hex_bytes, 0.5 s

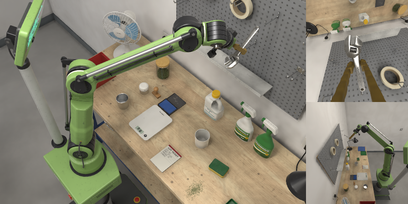R 310 1039 1066, 50 74 44, -66 0 75, 21. Camera 1760, -4 79 61, 100 5 0

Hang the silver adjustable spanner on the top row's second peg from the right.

6367967817E48677E8FFF
